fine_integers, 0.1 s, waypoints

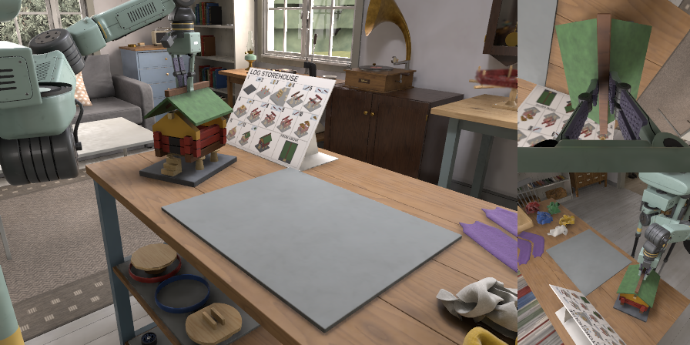R 684 316 1059, 0 0 -100, -41 91 0, 15. Base. Camera 112 -749 1253, 58 73 -37, 78 -62 0
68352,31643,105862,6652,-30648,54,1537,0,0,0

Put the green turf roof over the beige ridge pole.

68243,31631,104491,6546,-30685,18,722,-8,-41,-2
